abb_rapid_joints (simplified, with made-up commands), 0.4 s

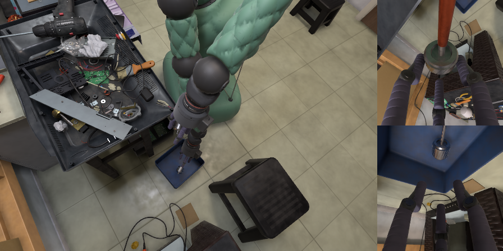R joints 23 99 43 19 -127 29 97, 498 -226 163, 35 -28 -89, 6 96 -27, 44. L joints -40 63 8 76 -17 31 60, 502 -289 664, 13 -26 -96, -9 96 -27, 49. Torso joints 15. Camera 702 -365 1251, -34 18 -92, 22 97 10
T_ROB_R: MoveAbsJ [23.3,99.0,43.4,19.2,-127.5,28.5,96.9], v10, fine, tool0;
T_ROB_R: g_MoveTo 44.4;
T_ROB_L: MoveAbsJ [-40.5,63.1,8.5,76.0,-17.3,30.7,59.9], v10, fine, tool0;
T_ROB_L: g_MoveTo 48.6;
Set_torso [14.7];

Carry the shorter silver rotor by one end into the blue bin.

T_ROB_R: MoveAbsJ [17.8,71.1,76.2,22.7,-138.7,34.5,118.6], v400, fine, tool0;
T_ROB_R: g_MoveTo 34.4;
T_ROB_L: MoveAbsJ [-29.2,68.9,8.3,72.2,-7.4,34.4,53.8], v300, fine, tool0;
T_ROB_L: g_MoveTo 38.9;
